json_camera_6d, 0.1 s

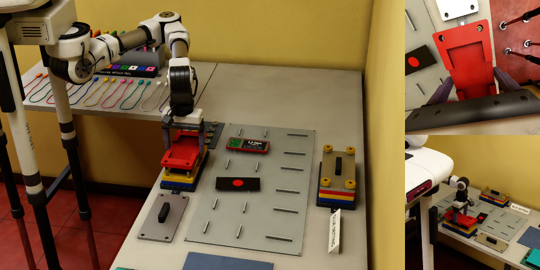R -53 35 1605, 4 86 51, -97 -9 22, 92. Base. Camera 929, -4 -86 -51
{"arm": {"position": [-0.053, 0.035, 1.605], "rotation": [-0.232, 0.505, -0.831, -0.972, -0.087, 0.219], "gripper": 0.092}, "base": [0.000, 0.000, 0.000]}

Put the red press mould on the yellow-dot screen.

{"arm": {"position": [-0.052, 0.039, 1.608], "rotation": [-0.232, 0.505, -0.831, -0.972, -0.087, 0.219], "gripper": 0.082}, "base": [0.000, 0.000, 0.000]}
